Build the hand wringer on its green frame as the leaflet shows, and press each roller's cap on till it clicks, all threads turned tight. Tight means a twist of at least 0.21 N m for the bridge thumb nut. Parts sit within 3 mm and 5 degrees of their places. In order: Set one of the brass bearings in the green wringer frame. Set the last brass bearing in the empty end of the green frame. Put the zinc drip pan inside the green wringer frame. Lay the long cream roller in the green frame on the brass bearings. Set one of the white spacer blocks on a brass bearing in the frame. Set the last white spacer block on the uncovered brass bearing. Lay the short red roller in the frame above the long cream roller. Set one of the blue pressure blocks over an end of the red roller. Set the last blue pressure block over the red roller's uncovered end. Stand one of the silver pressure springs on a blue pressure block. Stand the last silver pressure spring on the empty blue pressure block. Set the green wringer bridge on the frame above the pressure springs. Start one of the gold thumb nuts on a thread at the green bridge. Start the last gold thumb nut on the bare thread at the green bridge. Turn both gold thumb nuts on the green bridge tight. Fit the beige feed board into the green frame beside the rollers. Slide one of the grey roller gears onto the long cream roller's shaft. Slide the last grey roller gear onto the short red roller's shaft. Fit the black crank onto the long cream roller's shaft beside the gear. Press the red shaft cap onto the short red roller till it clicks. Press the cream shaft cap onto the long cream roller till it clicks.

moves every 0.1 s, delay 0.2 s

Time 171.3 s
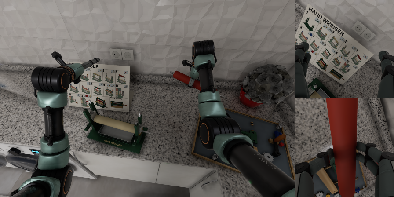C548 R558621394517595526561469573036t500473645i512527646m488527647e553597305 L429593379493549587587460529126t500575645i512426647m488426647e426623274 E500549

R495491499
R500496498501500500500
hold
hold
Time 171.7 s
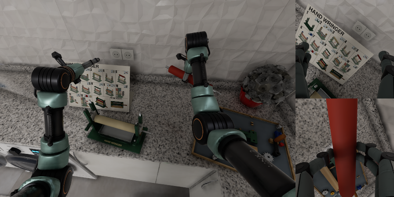C548 R555618394517595526562469572036t500473645i512527646m488527647e550595306 L429593379493549587587460529126t500575645i512426647m488426647e426623274 E500549

hold
B498502503
B490508513
B479517527
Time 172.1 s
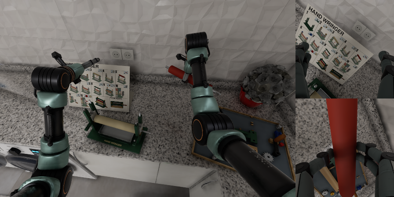C548 R555618394517595526562469572036t500473645i512527646m488527647e550595305 L429593379493549587587460529126t500575645i512426647m488426647e426622275 E500549

B468526542
B460533554
B453538562
B450540565
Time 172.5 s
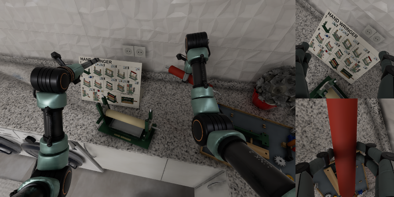C549 R554618393517595526562469572036t500473645i512527646m488527647e552596305 L428593378493549587587460530126t500575645i512426647m488426647e427622276 E500549

B450539565
B453536562
B457533557
B466526546
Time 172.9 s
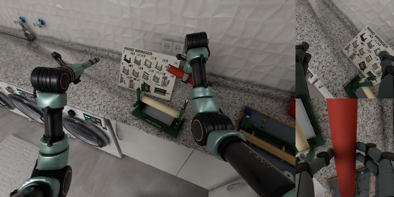C548 R556618394518595526562468572036t500473645i512527646m488527647e555595307 L429593379493549587587460529126t500575645i512426647m488426647e430623278 E500549

B476519532
B486511519
hold
R505500502
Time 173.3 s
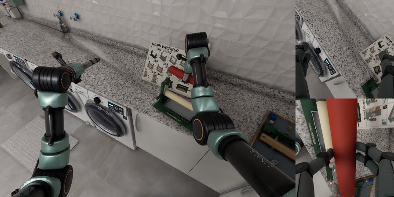C548 R556618395518595527562468572036t500473645i512527646m488527647e552595308 L430593380494549587587460529126t500575645i512426647m488426647e429623277 E500549

hold
hold
hold
hold
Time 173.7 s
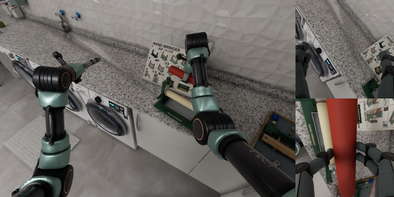C549 R555619394517595526562469572036t500473645i512527646m488527647e548595304 L428593379493549587587461529126t500575645i512426647m488426647e425622273 E500549

hold
hold
hold
hold
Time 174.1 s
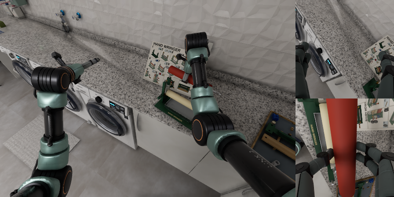C548 R555618394518595527562468572036t500473645i512527646m488527647e550595306 L429593380493549587587460529126t500575645i512426647m488426647e427623275 E500549

R501503495499500500500
R500510490497500500500
R501520488496500500500
R501527490496500500500
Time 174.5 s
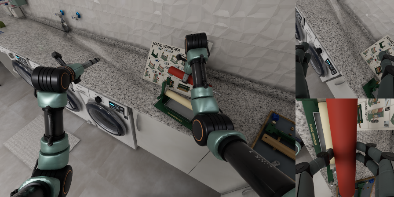C548 R555622392517596524562471573036t500473645i512527646m488527647e550596305 L429593379493549587587460529126t500575645i512426647m488426647e426623274 E500549

R501530493
R501526497
R501526498
R500524498
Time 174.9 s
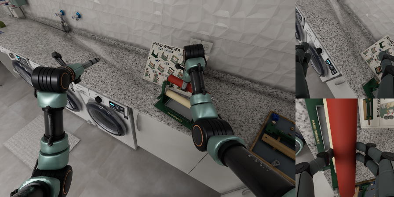C548 R556634391517596521562473574036t500473645i512527646m488527647e550601302 L429593379493549587587460529126t500575645i512426647m488426647e426623274 E500549

R500520497
R500515497
R500507498
hold
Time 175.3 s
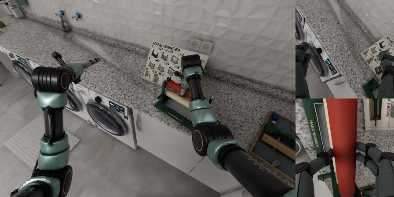C548 R556643391517596521562473574036t500473645i512527646m488527647e551603300 L429593379493549587587460529126t500575645i512426647m488426647e426623274 E500549

hold
hold
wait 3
R500496497
hold
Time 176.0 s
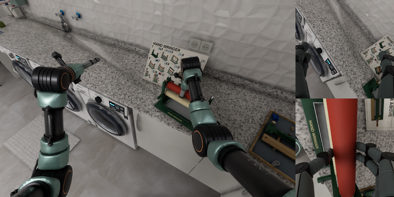C548 R556644391517596521562473574036t500473645i512527646m488527647e551603300 L429593379493549587587460529126t500575645i512426647m488426647e426623274 E500549

hold
R500497498
hold
R500498498
R499500498
R499502497500500499500
R499503497
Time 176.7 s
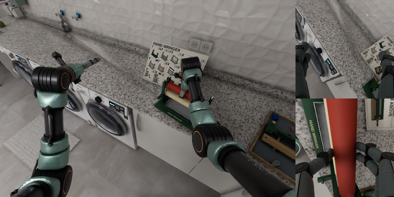C548 R556645390517596521562473574036t500473645i512527646m488527647e551604300 L429593379493549587587460529126t500575645i512426647m488426647e426623274 E500549

R499503498
R499502498
R500502498
R500503498
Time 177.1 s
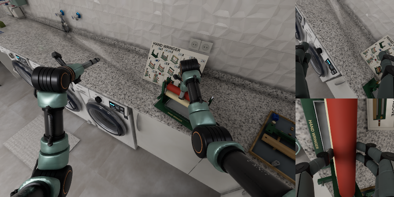C548 R556647390518596521562473574036t500473645i512527646m488527647e550604299 L429593379493549587587460529126t500575645i512426647m488426647e426623274 E500549

R500503498
R500503498
R500501498
R500497498
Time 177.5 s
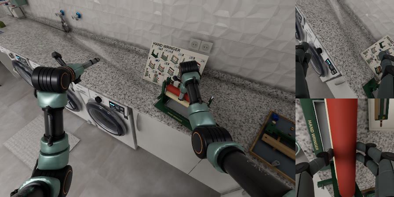C548 R556649390518596521562472574036t500473645i512527646m488527647e550604299 L429593379493549587587460529126t500575645i512426647m488426647e426623275 E500549

hold
hold
hold
R500497498
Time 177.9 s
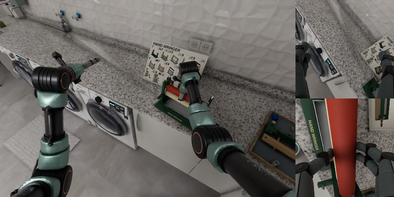C548 R556649390518596521562473574036t500473645i512527646m488527647e550604299 L429593380493549587587460529126t500575645i512426647m488426647e426623275 E500549

hold
R500499498t500524492i500481495m500480494
Rt500511497i500491498m500491498
Rt500499500i500501500m500501500
Rt500498500i500502500m500502500
Rt500497500i500503500m500503500
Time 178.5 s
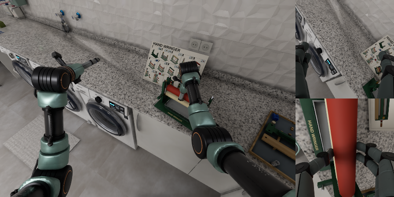C548 R556649391518596521562472574039t500472645i512528647m488528647e550604299 L429593380493549587587460529126t500575645i512426647m488426647e426623275 E500549

Rt500497500i500503500m500503500
Rt500494500i500505500m500505500
hold
hold
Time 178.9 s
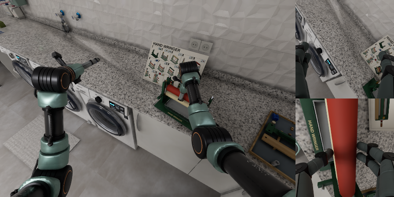C548 R556649390518596521562472574046t500468645i512531647m488531647e550604299 L429593380493549587587460529126t500575645i512426647m488426647e426623275 E500549

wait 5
R501499499
hold
hold
R501491499
R501482499
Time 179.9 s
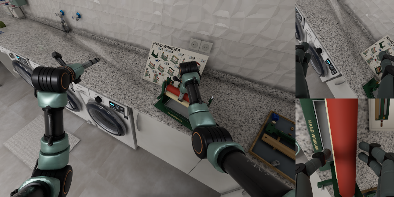C548 R556649390518596521562472574052t500465645i512534647m488534647e550604299 L429593380493549587587460529126t500575645i512426647m488426647e426623275 E500549

R500469499
R500461499
R500464499
R500475498
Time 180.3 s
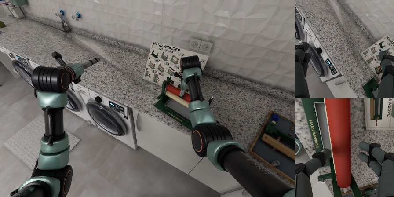C548 R556637391518596521562472574052t500465645i512534647m488534647e550602301 L429593380493549587587460529126t500575645i512426647m488426647e426623275 E500549

R500487498
hold
hold
hold
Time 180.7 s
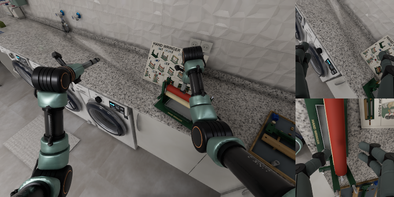C548 R556632391518596521562472574052t500465645i512534647m488534647e550600302 L429593380493549587587460529126t500575645i512426647m488426647e426623275 E500549

B505496494
B514488485
B525479473
B533470463
B541463454
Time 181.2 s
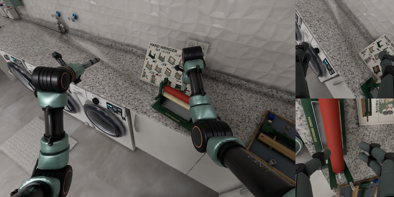C548 R556631392519596521561472574052t500465645i512534647m488534647e553600305 L430593381494549587587459529126t500575645i512426647m488426647e429623278 E500549

B545459449
B549455445
B548456445
B547457446
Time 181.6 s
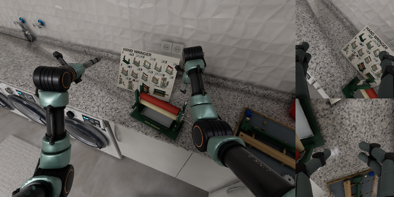C548 R556633391518596521562473574052t500465645i512534647m488534647e550600302 L429593380493549587587460529126t500575645i512426647m488426647e427622274 E500549

B544459448
B539464455
B531472465
B523480473
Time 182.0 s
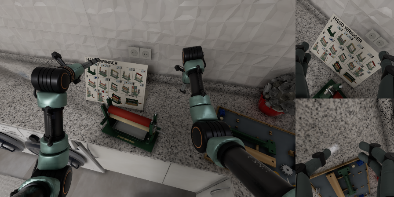C548 R555633390518596521562473574052t500465645i512534647m488534647e546600300 L428593379493549587587461530126t500575645i512426647m488426647e423622271 E500549

B513489485
hold
R494495495
hold
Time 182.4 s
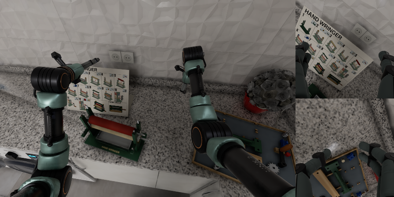C549 R555633389518596521562473574052t500465645i512534647m488534647e548601300 L428593378493549587587461530126t500575645i512426647m488426647e424623273 E500549

hold
hold
hold
hold
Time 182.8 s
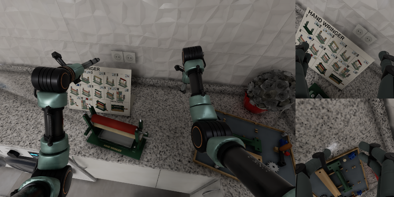C548 R556632391518596521562472574052t500465645i512534647m488534647e551600303 L429593380493549587587460529126t500575645i512426647m488426647e427623276 E500549

hold
hold
hold
R506505498501503502500t500503501i500497500m500496500
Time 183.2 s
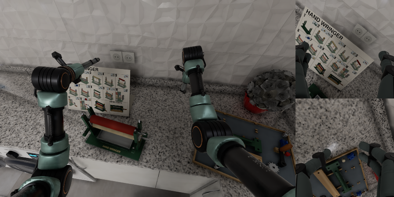C548 R556632391518596521562472574052t500465645i512534647m488534647e550600302 L429593380493549587587460529126t500575645i512426647m488426647e426623275 E500549

R515513498502508504500t500510501i500490500m500490500
R527525496503515506500t500506499i500495499m500495499
R537534494504521509500t500502500i500498500m500497500
R544538491505525511500t500503500i500499500m500498500
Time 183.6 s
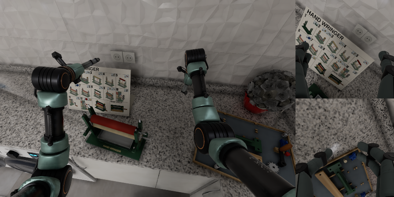C548 R561638390516596521571474566039t500471646i512528646m488528647e555603301 L429593380493549587587460529126t500575645i512426647m488426647e426623275 E500549

R547538488505528512500t500513497i500491498m500490498
R547536486505529512500t500503500i500497500m500497500
R547533485505529511500t500505499i500496500m500495499
R547530483505528511500t500496501i500500501m500502501
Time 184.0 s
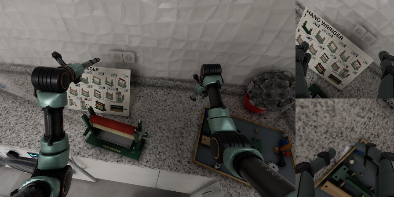C548 R579654386508597523594484532027t500479644i512523645m488522646e569610294 L429593380493549587587460529126t500575645i512426647m488426647e426623275 E500549

R545526483505527511500
R535518486504521508500
R522510490502514505500
R509504495501506502500
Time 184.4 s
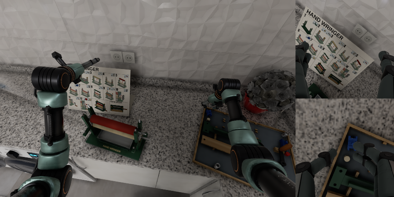C548 R598666380503596527600499492031t500475645i512524646m488524647e583613286 L429593380493549587587460529126t500575645i512426647m488426647e426623275 E500549

hold
hold
R499498499500500500500
R500500499
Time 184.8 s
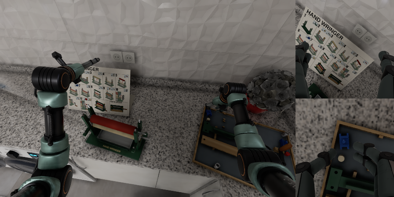C548 R600666379503596527599500489031t500475645i512524646m488524647e585613284 L429593380493549587587460529126t500575645i512426647m488426647e426623275 E500549

R500505500
R501512502
R500518505
R500521506
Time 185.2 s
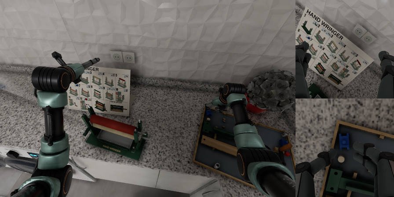C548 R600670380503596527599500489031t500475645i512524646m488524647e585613285 L429593380493549587587460529126t500575645i512426647m488426647e426623275 E500549

R500517505
R501512503
R501509501
R500508500
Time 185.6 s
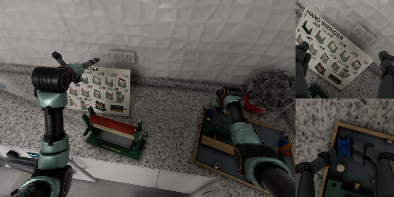C548 R600677382503596527599500489031t500475645i512524646m488524647e583611288 L429593380493549587587460529126t500575645i512426647m488426647e426623275 E500549

R500507501
R499505501
R499503500
hold
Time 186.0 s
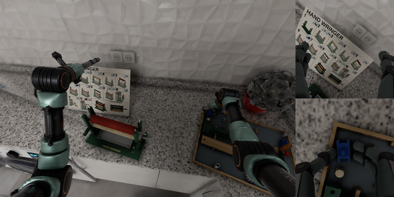C548 R600680383503596527599500489031t500475645i512524646m488524647e582610290 L429593380493549587587460529126t500575645i512426647m488426647e426623275 E500549

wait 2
Rt500507500i500496500m500495500
Rt500509500
Rt500504500i500496500m500495500
Rt500504500i500496500m500495500
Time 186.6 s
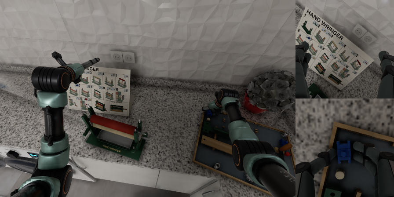C548 R600681383503596527599500489024t500480645i512521646m488521647e582610290 L429593380493549587587460529126t500575645i512426647m488426647e426623275 E500549

Rt500503499i500498499m500497499
Rt500512496i500492498m500492497
Rt500519491i500487495m500486494
Rt500521491i500485495m500484494
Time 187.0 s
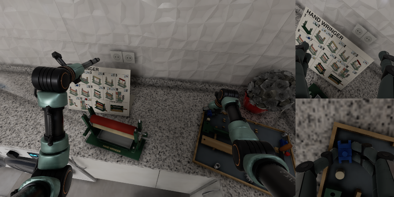C548 R600681383503596527599500489020t500482645i512519646m488519646e582610290 L429593380493549587587460529126t500575645i512426647m488426647e426623275 E500549

R500494499i500484494m500484494
R500486499
R499476499
R496467500500501500500
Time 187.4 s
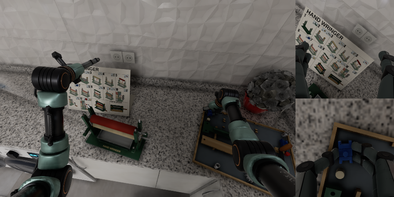C548 R600679383503596527599500489019t500483645i512519646m488519646e582610290 L429593380493549587587460529126t500575645i512426647m488426647e426623275 E500549

R487462505500504501500
R473461512499509501500
R460462517498513502500
R454464519498516502500
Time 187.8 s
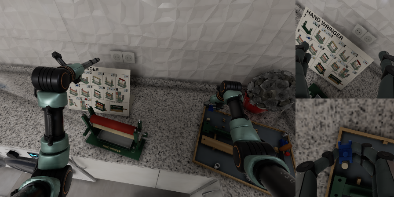C548 R592663387504596526598501480019t500483645i512519646m488519646e580610292 L429593380493549587587460529126t500575645i512426647m488426647e426623275 E500549

R453464518499516501500
R454462515500516501500
R456460512500516500500
R459460510501516500500
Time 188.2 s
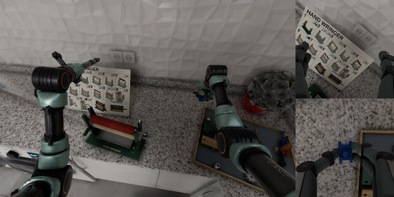C548 R576649393507597524592503461019t500483645i512519646m488519646e567603300 L429593380493549587587460529126t500575645i512426647m488426647e426623275 E500549

R458457509501516500500
R460457506502516499500
R459454505503516499500
R462455502503515499500
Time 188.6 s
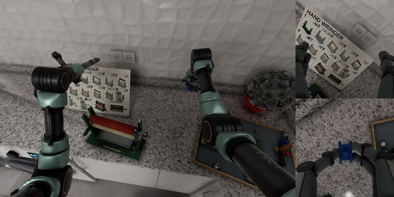C548 R559633398513596523580503441019t500483645i512519646m488519646e554595307 L429593380493549587587460529126t500575645i512426647m488426647e426623275 E500549

R469461501502513499500
R479472500502509499500
R489485499501505499500
R497494498
